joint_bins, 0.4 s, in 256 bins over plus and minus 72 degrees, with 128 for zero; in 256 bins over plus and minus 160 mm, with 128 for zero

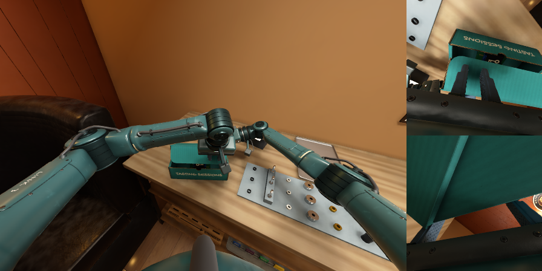R joints 63 24 -62 50 128 -65 -36, 608 -51 108, 5 93 -38, -66 32 68, 110. L joints 80 9 -80 97 58 -97 81, 473 -40 147, 39 -2 -92, 3 100 -1, 22. Torso joints 366. Base. Camera 116 0 509, 81 0 -59, 0 -100 0

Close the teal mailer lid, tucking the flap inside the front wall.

127 127 128 126 128 128 126 255 126 127 127 119 125 134 122 52 128 128 128 128
